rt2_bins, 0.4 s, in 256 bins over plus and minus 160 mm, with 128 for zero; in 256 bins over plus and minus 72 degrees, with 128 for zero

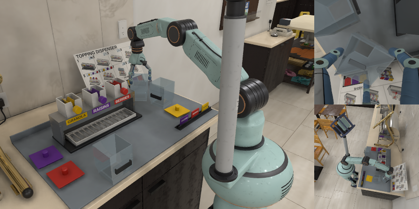R 662 -87 136, 0 0 -100, 72 70 0, 116, tips 0 -67 147, 57 33 147, -57 32 147. Base. Camera -339 790 698, 61 -63 -49, -72 -70 1

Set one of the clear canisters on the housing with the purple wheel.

0 128 128 135 128 128 127 83 128 142 129 109 117 128 146 118 128 128 128 128
